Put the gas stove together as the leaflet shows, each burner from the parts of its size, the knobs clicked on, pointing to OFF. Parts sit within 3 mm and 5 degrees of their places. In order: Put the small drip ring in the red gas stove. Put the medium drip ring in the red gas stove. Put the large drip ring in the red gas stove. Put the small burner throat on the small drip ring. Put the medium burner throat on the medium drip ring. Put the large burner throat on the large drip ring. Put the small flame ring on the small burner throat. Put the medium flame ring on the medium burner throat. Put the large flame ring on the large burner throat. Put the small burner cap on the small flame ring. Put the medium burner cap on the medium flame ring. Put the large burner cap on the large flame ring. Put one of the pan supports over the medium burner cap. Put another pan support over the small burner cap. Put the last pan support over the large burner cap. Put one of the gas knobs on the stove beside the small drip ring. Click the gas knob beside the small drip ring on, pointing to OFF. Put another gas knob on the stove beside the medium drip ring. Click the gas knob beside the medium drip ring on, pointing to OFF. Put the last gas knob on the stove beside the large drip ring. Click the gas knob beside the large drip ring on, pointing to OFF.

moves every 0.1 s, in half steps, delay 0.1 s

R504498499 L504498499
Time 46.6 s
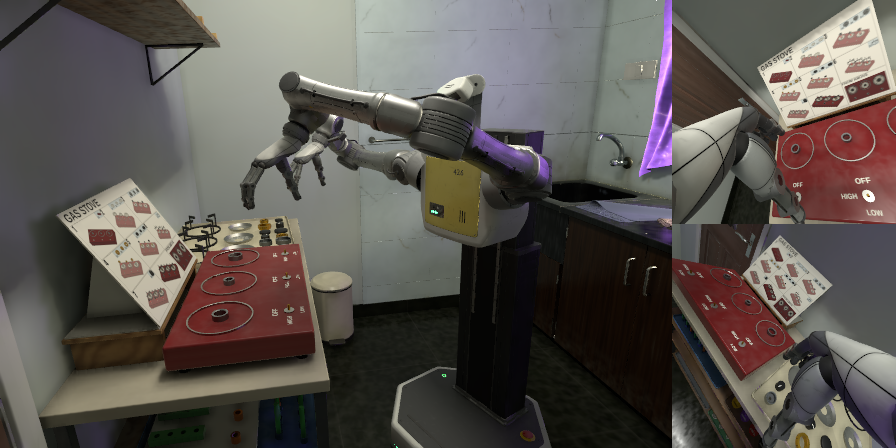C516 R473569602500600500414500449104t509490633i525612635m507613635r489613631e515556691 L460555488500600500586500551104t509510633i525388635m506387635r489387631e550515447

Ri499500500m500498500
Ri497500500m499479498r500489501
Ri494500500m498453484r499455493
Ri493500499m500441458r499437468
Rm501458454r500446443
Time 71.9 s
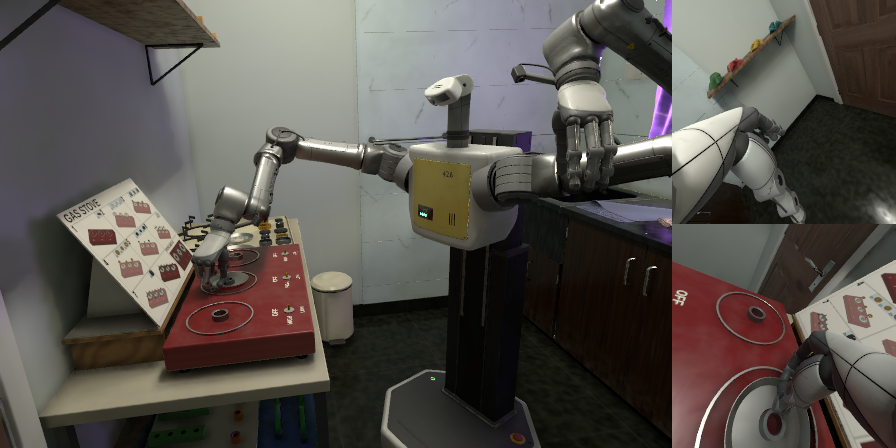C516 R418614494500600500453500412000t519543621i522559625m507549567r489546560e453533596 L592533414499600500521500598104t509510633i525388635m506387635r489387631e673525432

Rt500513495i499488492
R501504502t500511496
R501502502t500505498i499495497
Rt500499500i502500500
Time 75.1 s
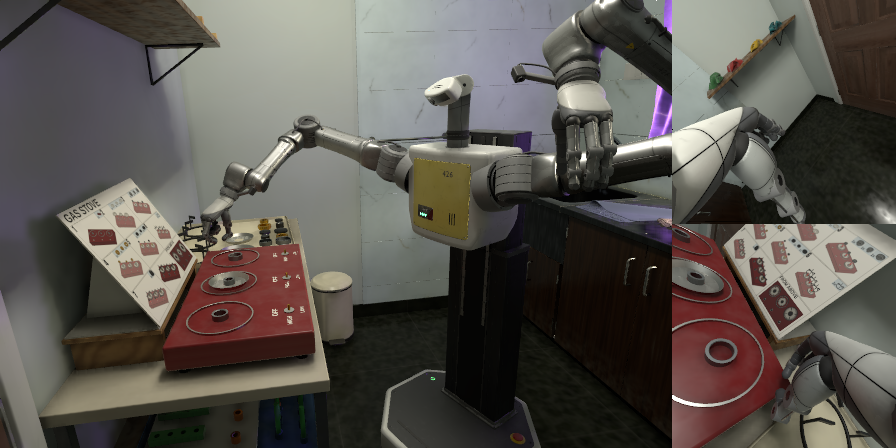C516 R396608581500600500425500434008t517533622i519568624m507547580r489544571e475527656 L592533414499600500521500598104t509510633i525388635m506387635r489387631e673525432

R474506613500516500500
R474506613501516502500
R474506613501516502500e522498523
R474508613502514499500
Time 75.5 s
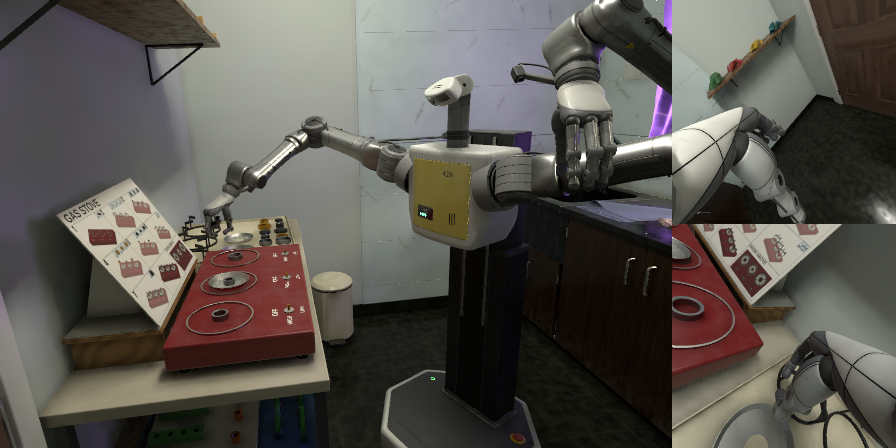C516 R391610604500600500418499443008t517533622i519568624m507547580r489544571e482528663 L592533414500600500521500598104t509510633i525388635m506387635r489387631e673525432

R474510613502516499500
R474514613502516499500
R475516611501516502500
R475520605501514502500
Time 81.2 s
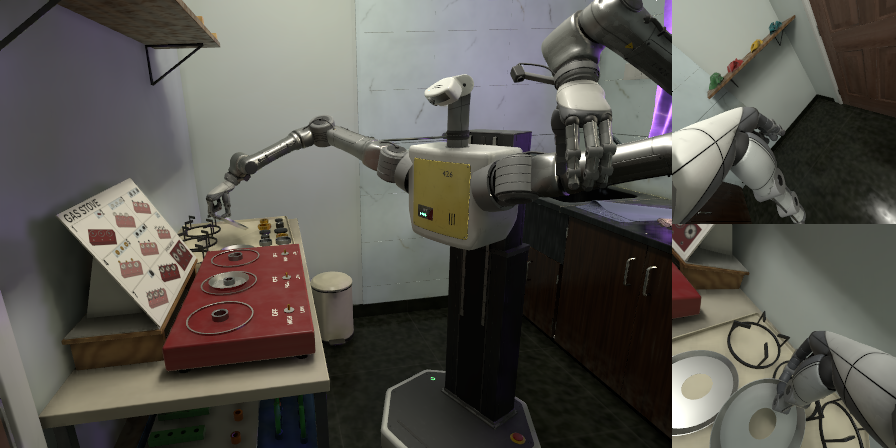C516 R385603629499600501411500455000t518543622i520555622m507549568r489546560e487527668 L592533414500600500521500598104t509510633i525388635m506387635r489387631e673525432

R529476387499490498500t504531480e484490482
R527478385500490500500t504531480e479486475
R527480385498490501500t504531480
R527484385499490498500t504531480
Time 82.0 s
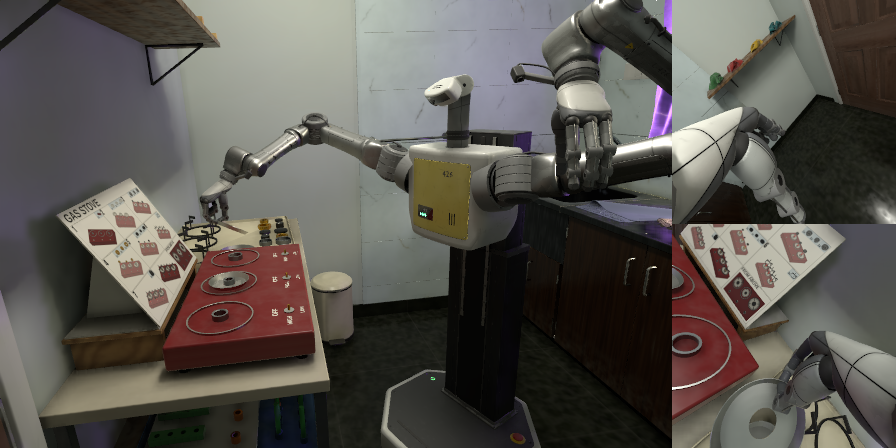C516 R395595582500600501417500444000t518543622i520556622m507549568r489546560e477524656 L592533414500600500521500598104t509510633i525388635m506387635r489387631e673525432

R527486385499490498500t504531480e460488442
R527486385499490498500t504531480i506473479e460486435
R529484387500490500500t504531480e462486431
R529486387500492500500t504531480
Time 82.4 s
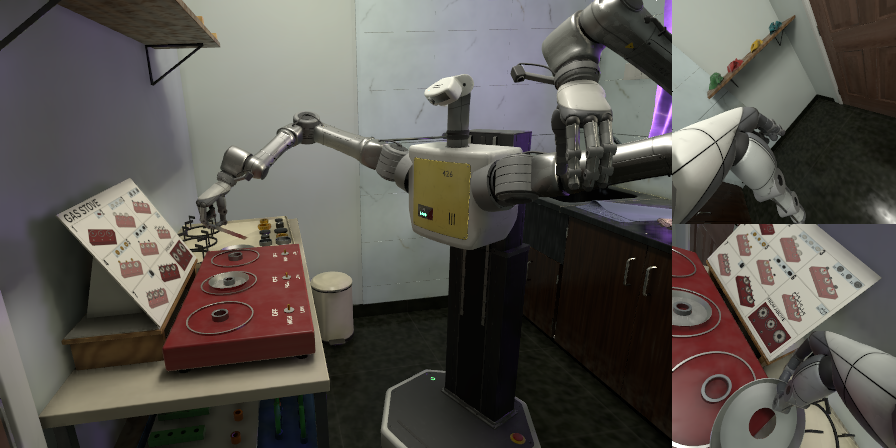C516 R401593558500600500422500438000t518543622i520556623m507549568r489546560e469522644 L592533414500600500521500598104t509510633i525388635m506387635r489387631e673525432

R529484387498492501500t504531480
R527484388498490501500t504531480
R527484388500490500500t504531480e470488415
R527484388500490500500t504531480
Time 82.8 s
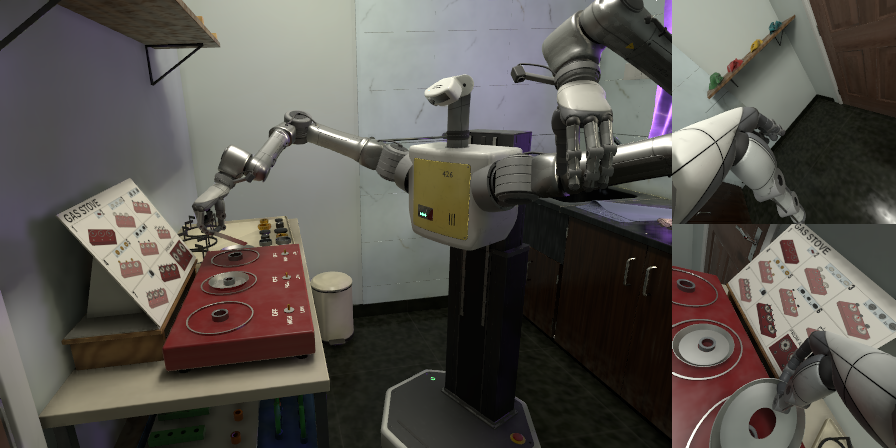C516 R407590532500600501426500432000t518543622i520556623m507549568r489546560e462520628 L592533414500600500521500598104t509510633i525388635m506387635r489387631e673525432

R529484387498490501500t504531480
R527486388498490501500t504532479
R527486388500490500500t504532479e483496403
R527486388500492500500t504532479e489494397
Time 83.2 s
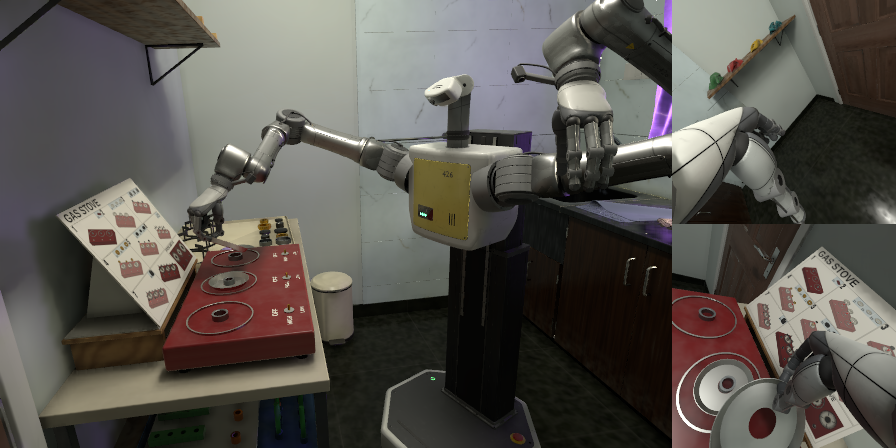C516 R411588511500600501431500428000t518543622i520556623m507549568r489546560e458519610 L592533414500600500521500598104t509510633i525388635m506387635r489387631e673525432

R527484388498492501500t504532479e494496400
R527486388498490501500t504532479e498502400
R527488388498490501500t504532479e503506396
R527492388498490501500t504532479e506512394
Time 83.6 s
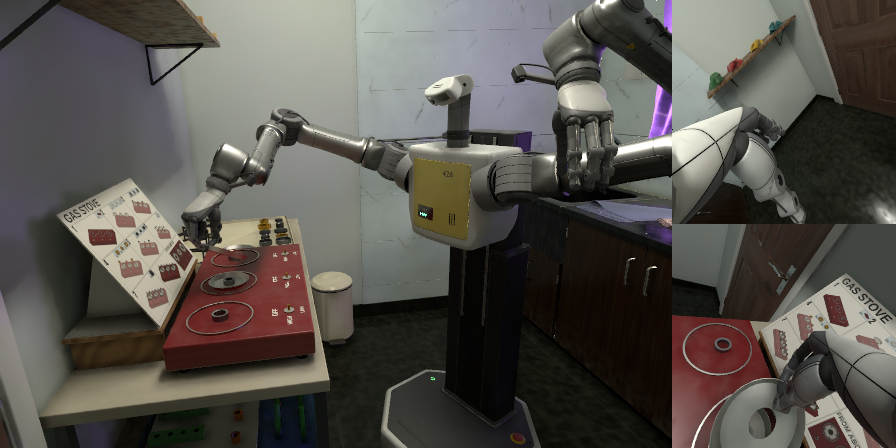C516 R417585487500600501436501423000t518543622i520556623m507549568r489546560e458519589 L592533414500600500521500598104t509510633i525388635m506387635r489387631e673525432

R527498388498492501500t504532479e511518393
R527506391498492501500t504532479i506473479e515524392
R525518399498494501500t504532479e519532397
R522526412498494501500t504532479e520538406
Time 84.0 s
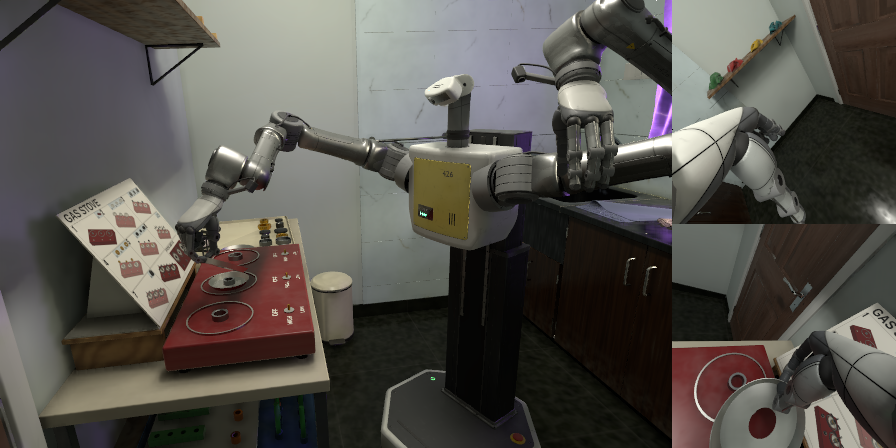C516 R423586461500600501441500419000t518543622i520556623m507549568r489546560e461523568 L592533413500600500521500598104t509510633i525388635m506387635r489387631e673525432

R516538434t504532479e517540425
R510544456t504532479e512538442
R505542476t504532479i506473480
R502534493t504532479
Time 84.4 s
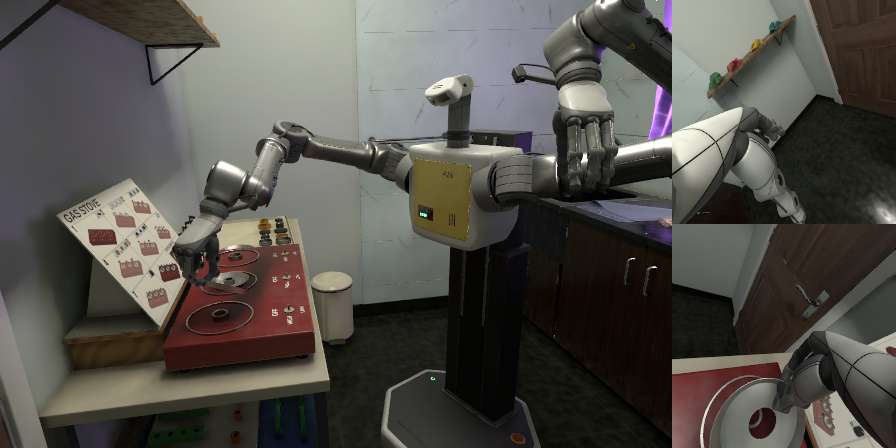C516 R425594450500600501442501418000t518543622i520556623m507549568r489546560e463529556 L592533413499600500521500598104t509510633i525388635m506387635r489387631e673525432

R501520502t504532479
R502510503t504532478
Rt504532478
Rt504532478
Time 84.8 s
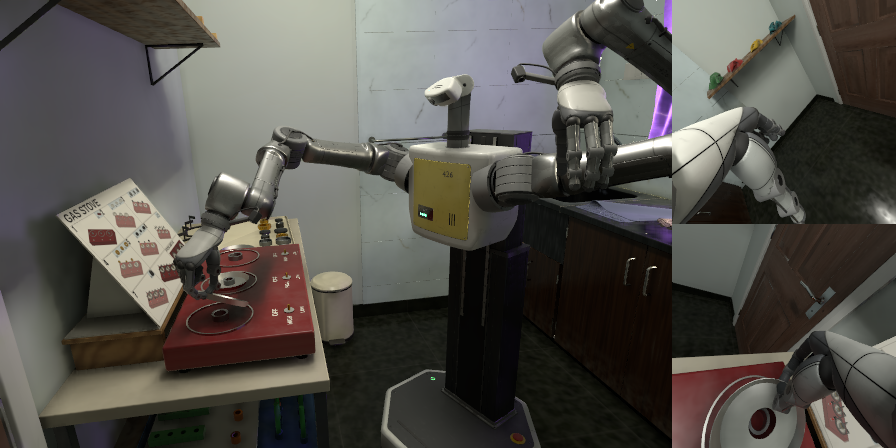C516 R425598450499600500442500419000t518543622i520556623m507549568r489546560e463531556 L592533414499600500521500598104t509510633i525388635m506387635r489387631e673525432

Rt504532478
Rt504532478
Rt504532478
Rt504532478
R499496506t504532478
Rt504532478
Rt504532478
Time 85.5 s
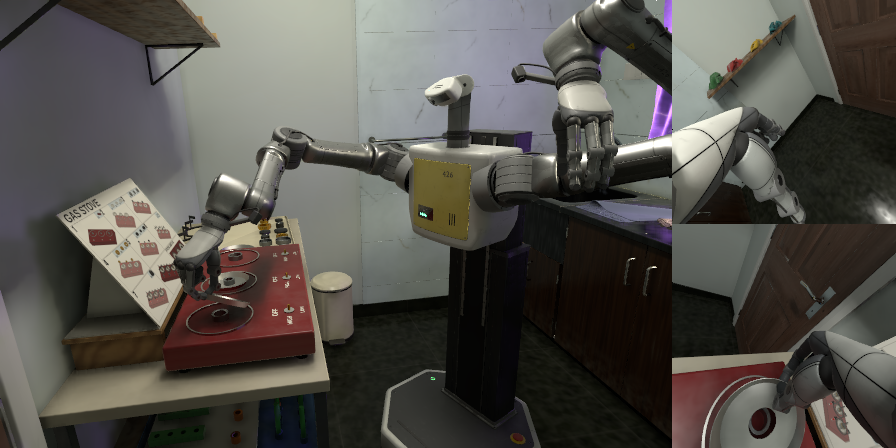C516 R425598450499600500442500419000t518543622i520556623m507549568r489546560e463531556 L592533413499600500521500598104t509510633i525388635m506387635r489387631e673525432

R501498504t504532478
Rt504532478
Rt504532478
R500502503t504528481i505477484
R497508502t503524485i504481488
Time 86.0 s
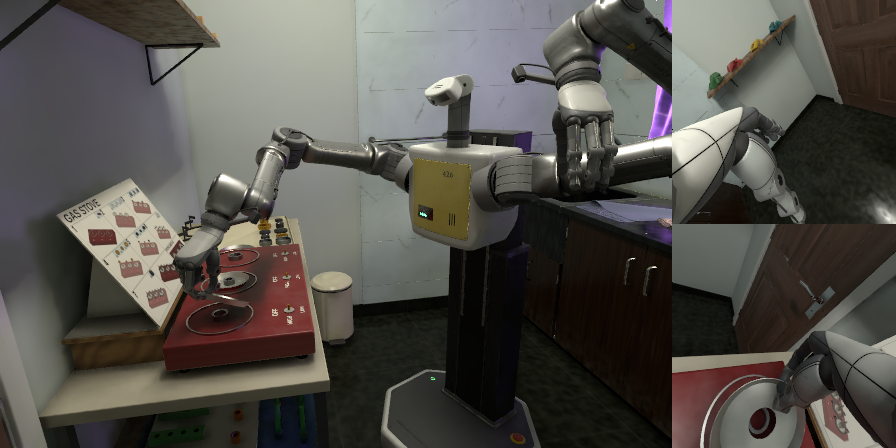C516 R425598450499600500442500419000t518543622i520556623m507549568r489546560e463531556 L592533414499600500521500598104t509510633i525388635m506387635r489387631e673525432

R496514501t502521487i503484491
R496516498t502519488i503486492
R498516497t502517489i503488493
R498516497t501516490i502489494
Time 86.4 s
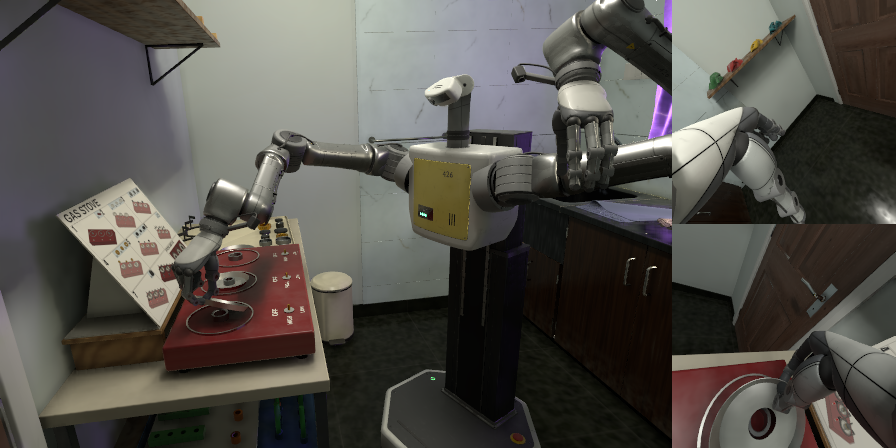C516 R424602449500600500442500419000t518543622i520556623m507549568r489546560e463534555 L592533413499600500521500598104t509510633i525388635m506387635r489387631e673525432

R496516495t501516491i502490495
R495518494t501515492i502490496
R494518492t501515492i502490496
R494516492t501514492
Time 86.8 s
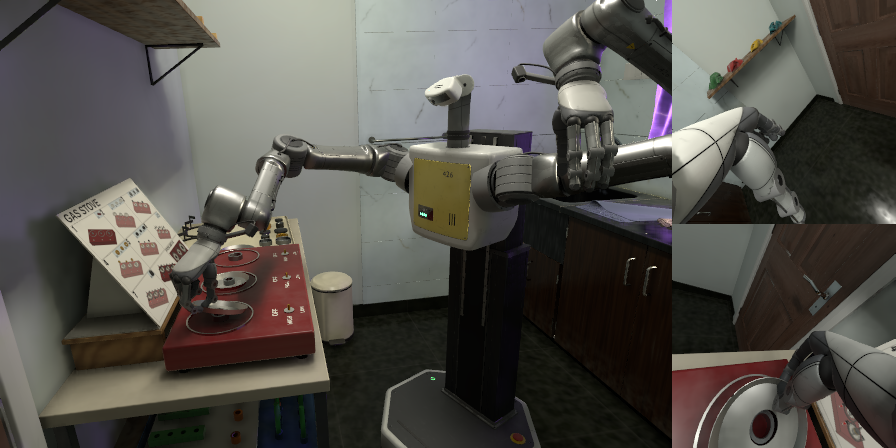C516 R422606447500600500442500419000t519543621i520557625m507549568r489546560e464538552 L592533414499600500521500598104t509510633i525388635m506387635r489387631e673525432

R495512494t501514494i502489494
R498508497t501514494
R499506498t501514494
R499506498t501513494
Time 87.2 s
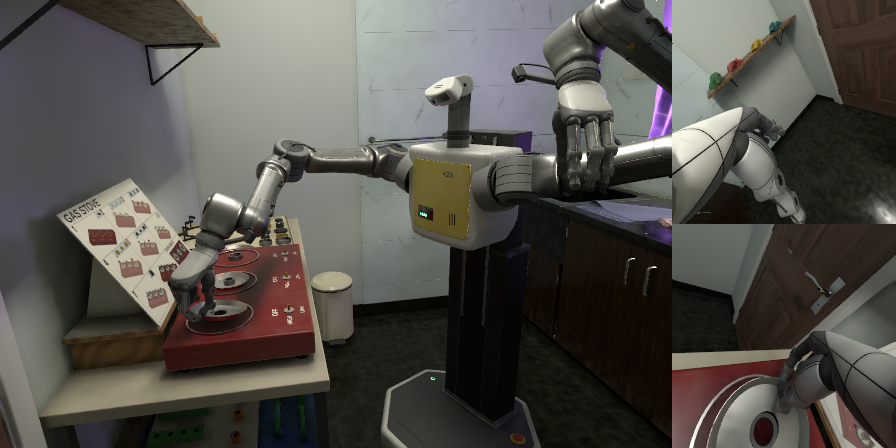C516 R422608446500600500442500419000t519543621i522558625m507549568r489546560e464540550 L592533414499600500521500598104t509510633i525388635m506387635r489387631e673525432

R499508498t501513494
R499508498t501513494
R499512498t501513495i499488493
R500514500t501513495
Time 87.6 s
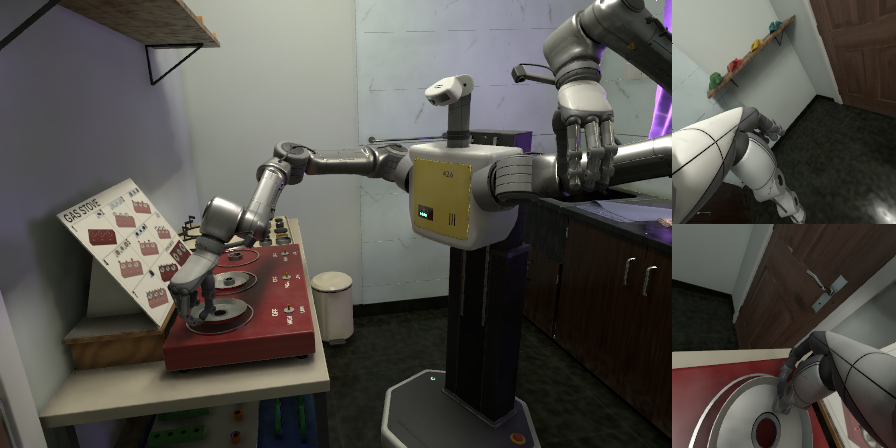C516 R422611446500600500442500419000t518542620i520558625m507549568r489546560e465542550 L592533414499600500521500598104t509510633i525388635m506387635r489387631e673525432

R501514502e503508490
R501512502t502513495i503488492
R501506502t502513495
Rt501513495
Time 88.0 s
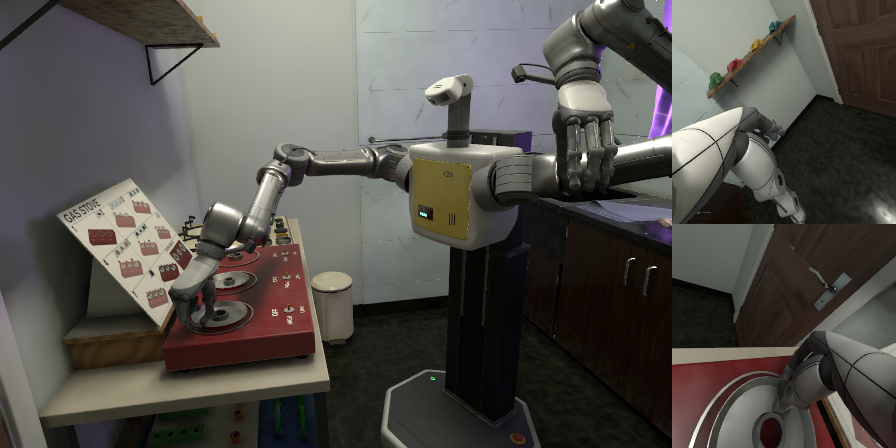C516 R422614446500600500442500419000t519543620i521558625m507549568r489546560e465543549 L592533414499600500521500598104t509510633i525388635m506387635r489387631e673525432

R500498503t501513495i500487492
hold
hold
Rt501506498i502493496
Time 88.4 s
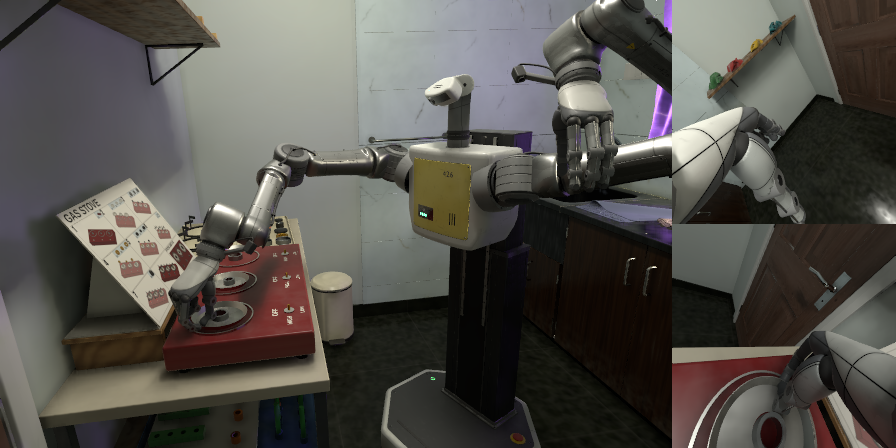C516 R422614446500600500442500418000t519543620i519558625m507549568r489546560e465543549 L592533414499600500521500598104t509510633i525388635m506387635r489387631e673525432

R501496502t500501500i501500500
Rt500499500
R502494503i501501500
R501494504500500500500t500499500
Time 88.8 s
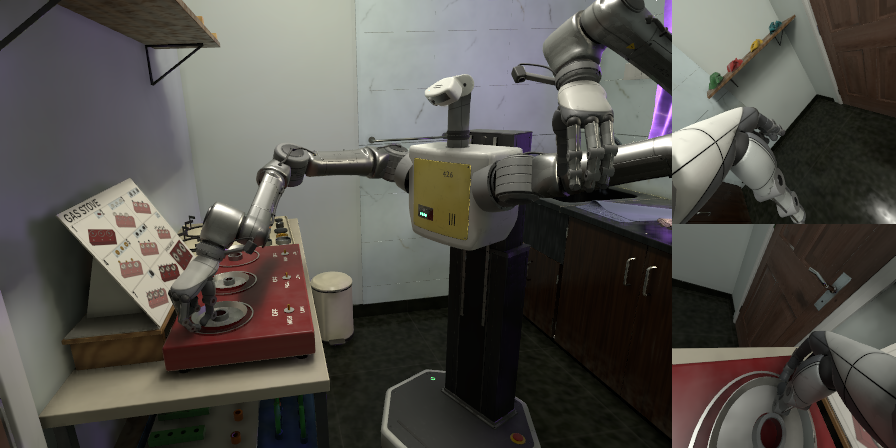C516 R422613446500600500442500419000t518542620i520560626m507549568r489546560e465543549 L592533413500600500521500598104t509510633i525388635m506387635r489387631e673525432

Rt500498500i500502500
Rt499495500i499505499m500500501r500500501
Rt498492501i498509499m500499505r500498505
Rm500499506r500499506
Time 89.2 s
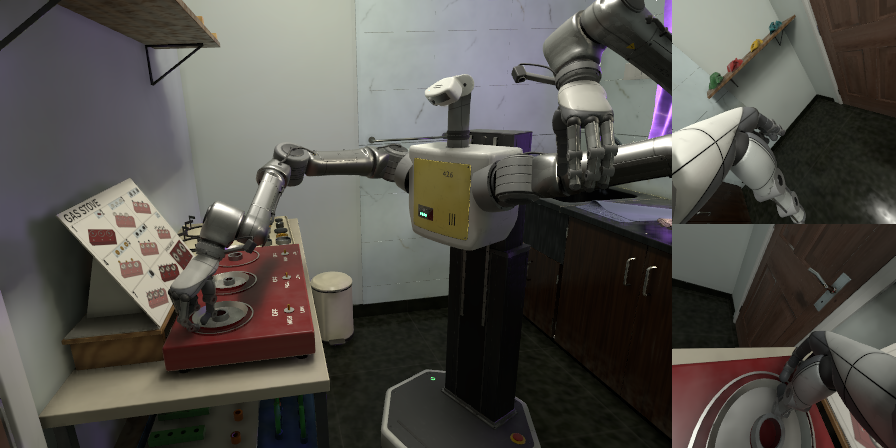C516 R422613446500600500442500418005t517536621i519566625m507548571r489545563e465543549 L592533414499600500521500598104t509510633i525388635m506387635r489387631e673525432

Rt499496502i499504499m499500506r500499506
R501494504m499500506r500499506
R502478509t500500501i500499499m500499506
R499462518r500499503
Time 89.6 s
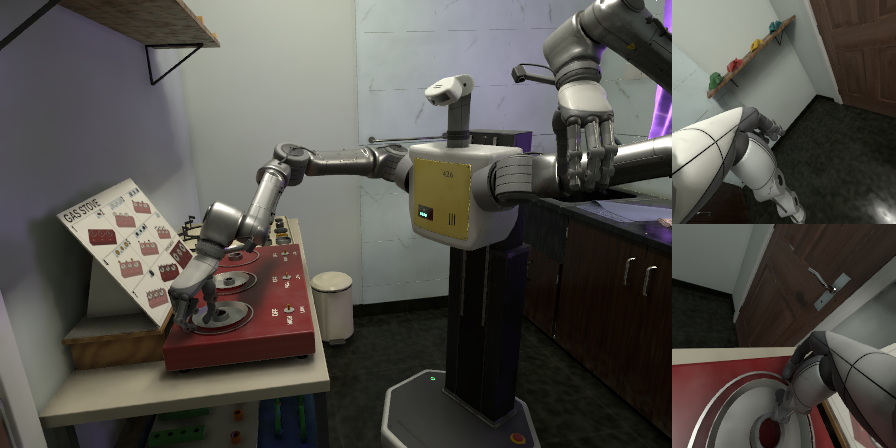C516 R422612446500600500442500418009t517533622i519569624m507548577r489544570e464542550 L592533413499600500521500598104t509510633i525388635m506387635r489387631e673525432

R492462550m500500502
R484474583m500500501r500500501e470466577
R479486610e465468598
R478494618e469474603
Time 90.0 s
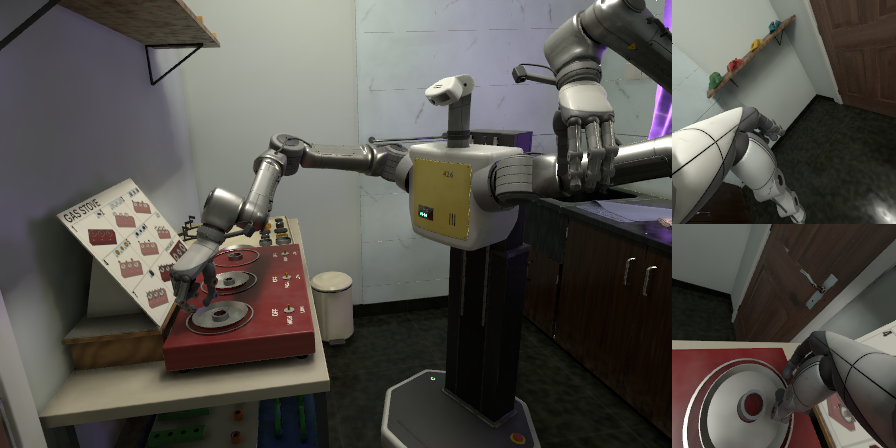C516 R419606460499600500442500419008t517533622i519568623m507547580r489544571e459534565 L592533414499600500521500598104t509510633i525388635m506387635r489387631e673525432

R478496618e474482603
R478498618e480484601
R479500620e486488602
R479500620e492490600
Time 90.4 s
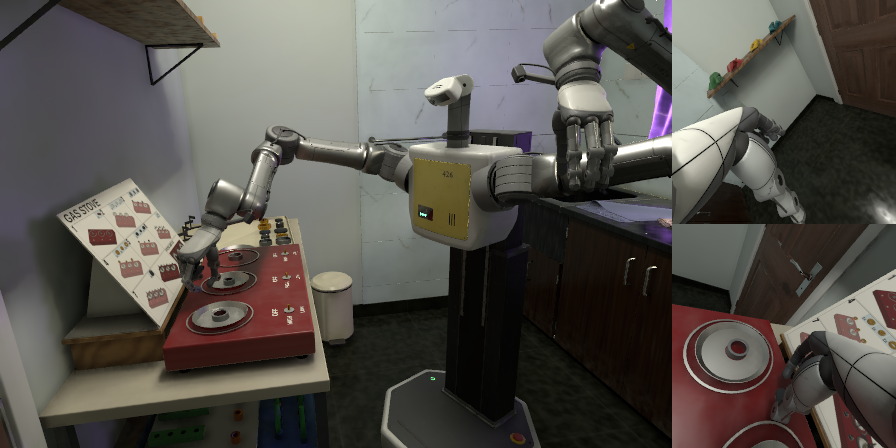C516 R414606483499600500442499419008t517533622i519568623m507547580r489544571e454530587 L592533413499600500521500598104t509510633i525388635m506387635r489387631e673525432

R479502620e498492598
R476502619e504492596
R478502618e508492591
R478502618500502497500e512494588
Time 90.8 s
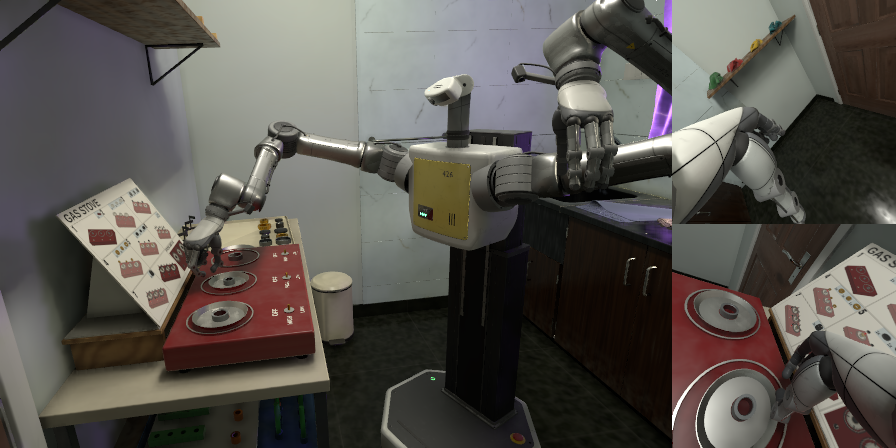C516 R409606507499600500442499419008t517533622i519568623m507547580r489544571e455529608 L592533414499600500521500598104t509510633i525388635m506387635r489387631e673525432

R479500617e517494587
R479500617e520494582
R478500615e524494579
R478502615e526498575
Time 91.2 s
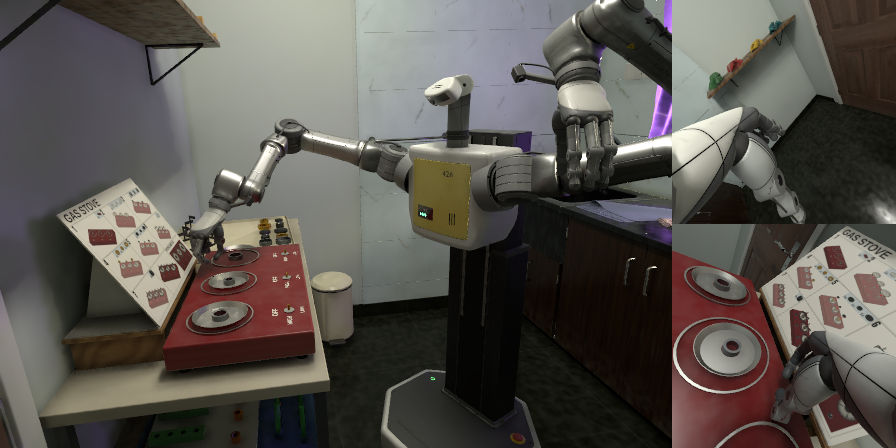C516 R405606531500600500441500419008t517533622i519568623m507547580r489544571e459527626 L592533414499600500521500598104t509510633i525388635m506387635r489387631e673525432

R478500615e529498573
R478500615e531494566
R478500615
R478502615
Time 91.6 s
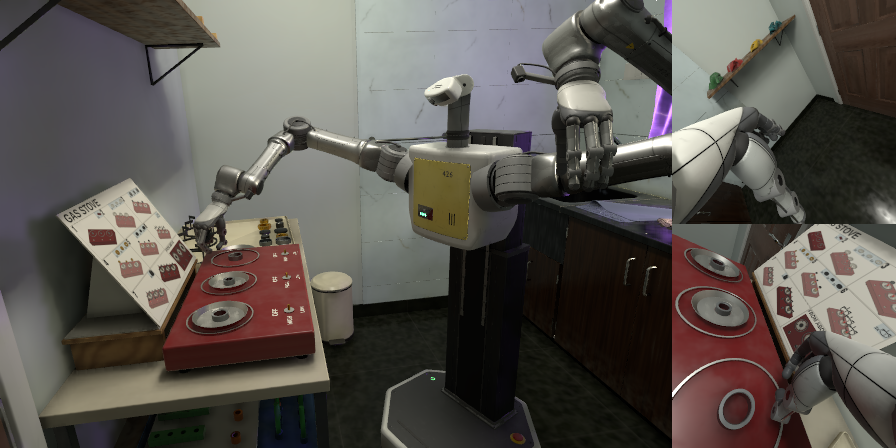C516 R400607554500600499441500419008t517533622i519568623m507547580r489544571e466527641 L592533414500600500521500598104t509510633i525388635m506387635r489387631e673525432

R478506615
R478510615
R480514614501502502500
R480522611
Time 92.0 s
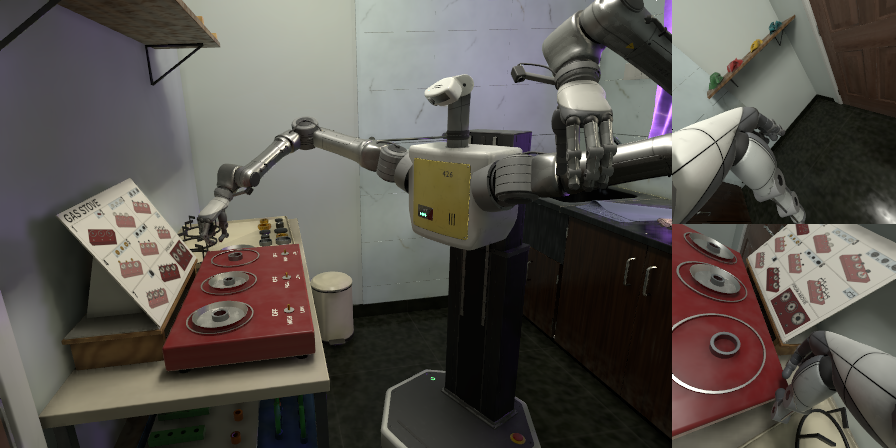C516 R395610581499600500441499419008t517533622i519568623m507547580r489544571e472529652 L592533414500600500521500598104t509510633i525388635m506387635r489387631e673525432

R481530603e515508524
R484538589502500499500
R487544567
R492548546
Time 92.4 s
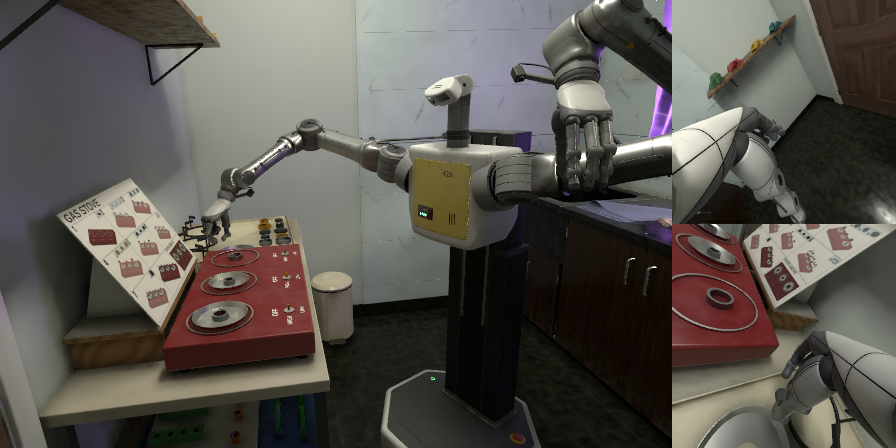C516 R391618597500600500441500420008t517533622i519568623m507547580r489544571e475531656 L592533414500600500521500598104t509510633i525388635m506387635r489387631e673525432

R497544527
R499532513
R501520504
R503510500
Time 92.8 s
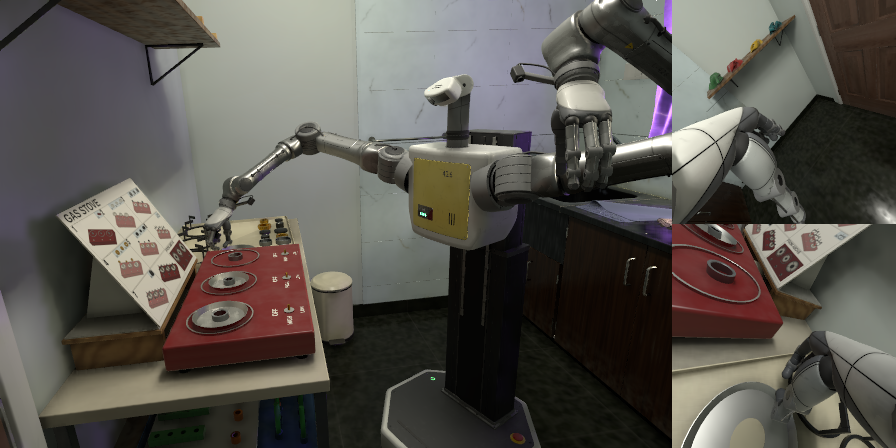C516 R391624600500600500441500420008t517533622i519568623m507547580r489544571e474534656 L592533414500600500521500598104t509510633i525388635m506387635r489387631e673525432

hold
R502500499
hold
hold
hold
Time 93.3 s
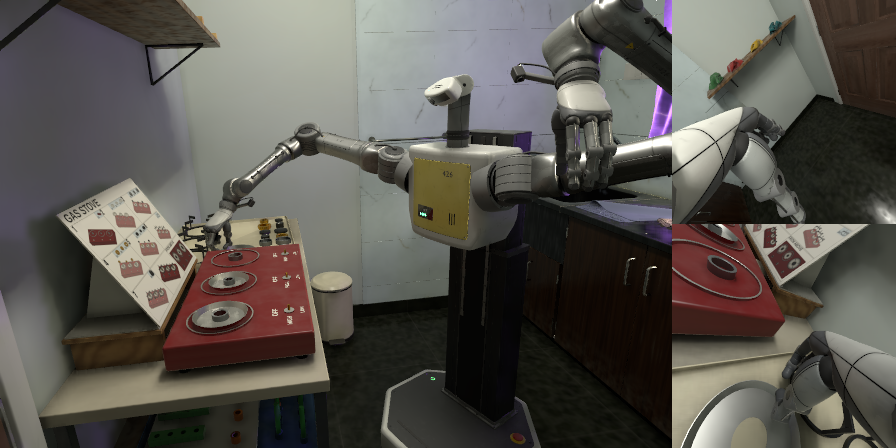C516 R391625600500600500441500420008t517533622i519568623m507547580r489544571e473534656 L592533414500600500521500598104t509510633i525388635m506387635r489387631e673525432

hold
R504498499
R503498498
hold
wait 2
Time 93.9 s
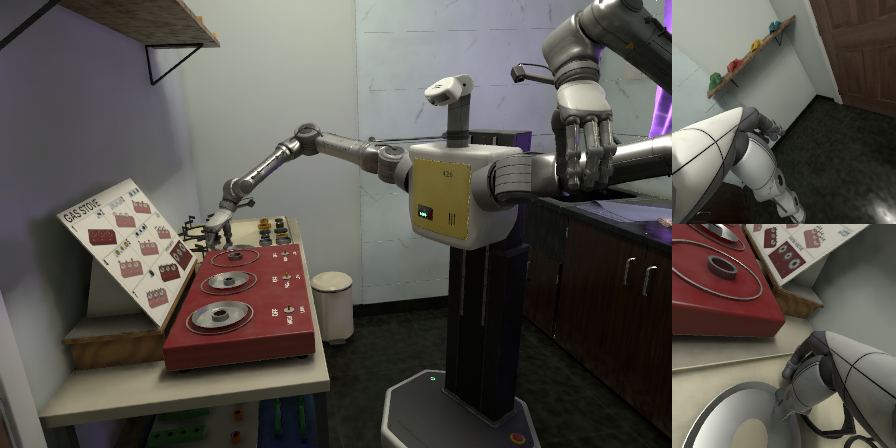C516 R391625599500600500441500420008t517533622i519568623m507547580r489544571e473534656 L592533414500600500521500598104t509510633i525388635m506387635r489387631e673525432

R503514500
R503530500
R503538500
R500530500
R503518500
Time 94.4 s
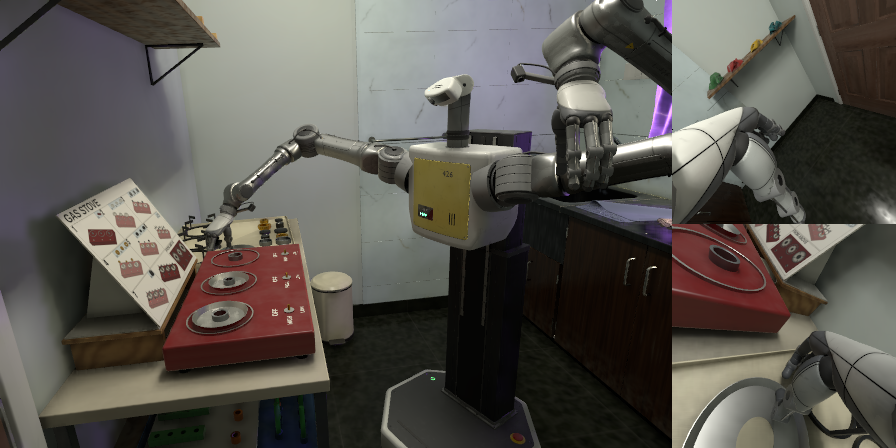C516 R391632599500600500441500420008t517533622i519568623m507547580r489544571e472537654 L592533414500600500521500598104t509510633i525388635m506387635r489387631e673525432

hold
hold
hold
Rt500501500i500499500
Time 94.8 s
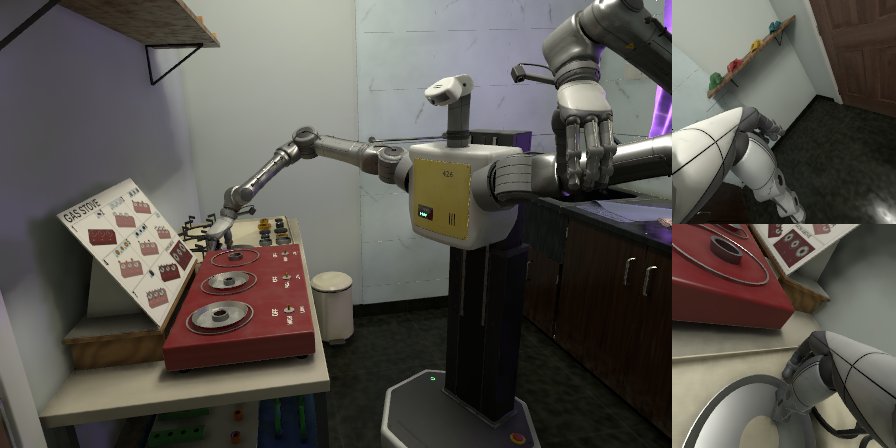C516 R391632599500600500441500420007t517534622i519568623m507547580r489544571e471537654 L592533414500600500521500598104t509510633i525388635m506387635r489387631e673525432

Rt500504500i500495500
hold
Ri500495500
Rt501503501i501495500
Rt501503501i501495500
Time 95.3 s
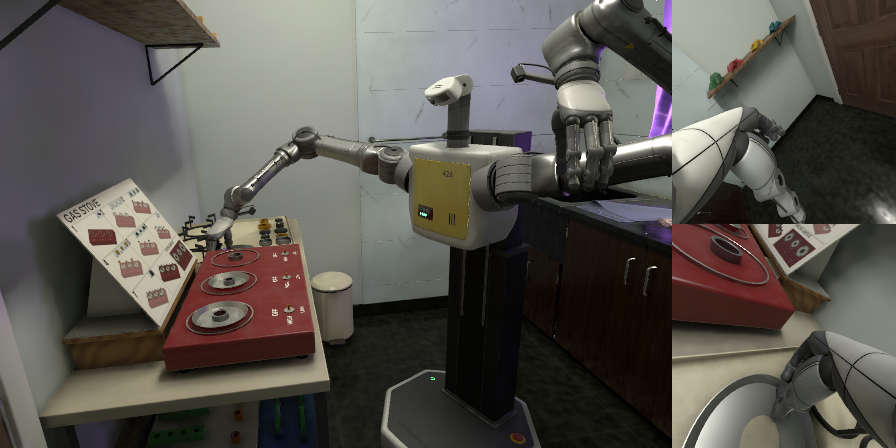C516 R391632599500600500441500420001t518538622i519562624m507547580r489544571e471537654 L592533414500600500521500598104t509510633i525388635m506387635r489387631e673525432

Rt501503501i501495500
Rt499498500i500495500
Rt500502499i500497498
Rt500508497i501492495m500500497r500500497
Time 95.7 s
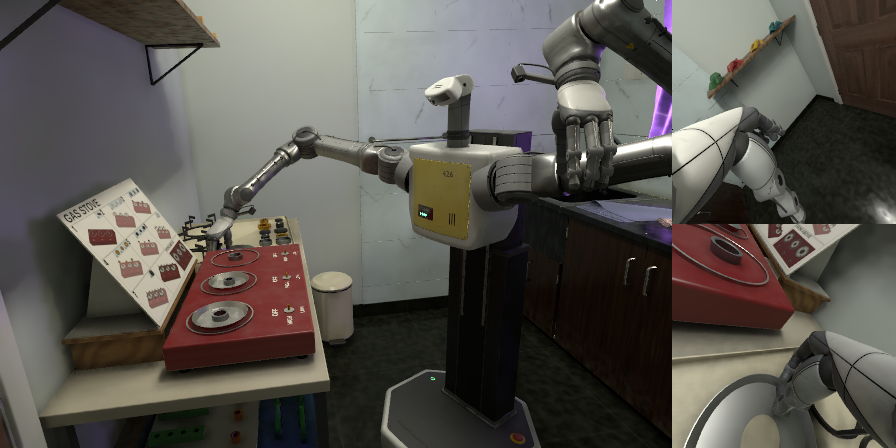C516 R391632599500600500441500419000t518538622i519558624m507547580r489544571e471537654 L592533414500600500521500598104t509510633i525388635m506387635r489387631e673525432

Rt501515495i502489493
Rt501515495i502488493m500500496r500500497
Rt501514495m500500497r500500497
Rt501513495i503487492m500500497r500500497
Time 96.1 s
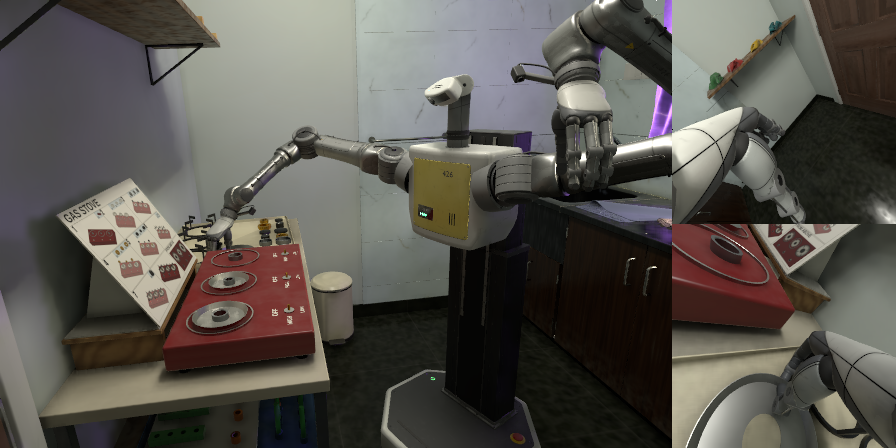C516 R391632599500600501441501420000t518540621i519559623m507547576r489544568e471537654 L592533414500600500521500598104t509510633i525388635m506387635r489387631e673525432

Rt501513495m500500497r500500497
Rt501513495m500500497r500501497
Rt501513495m500500497r500501497
R501494502t501516494i502484490m500500497r500501497
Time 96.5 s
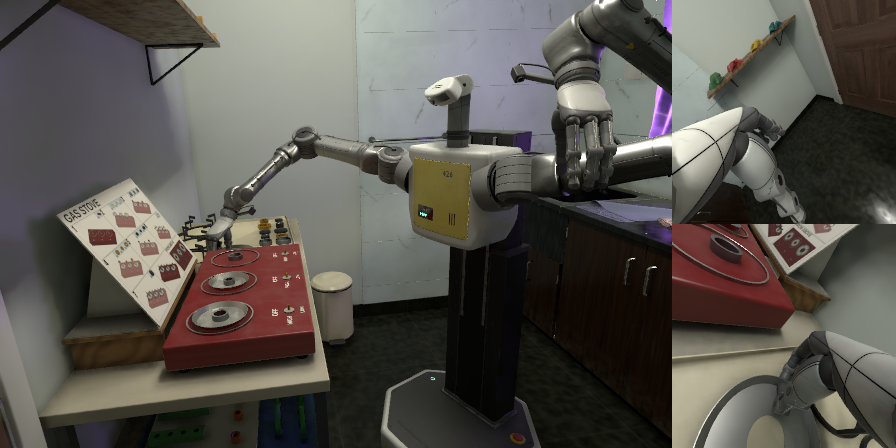C516 R391633599500600501440501420000t518541621i521558623m507547572r489545564e471537654 L592533414500600500521500598104t509510633i525388635m506387635r489387631e673525432

R501474502t503526487i504475481m500501497r500501498
R502450499t504531483i506471476r500501498e508478504
R502422499t504532482i507471476m500501498
R504404495t504532482i507472477r500501499
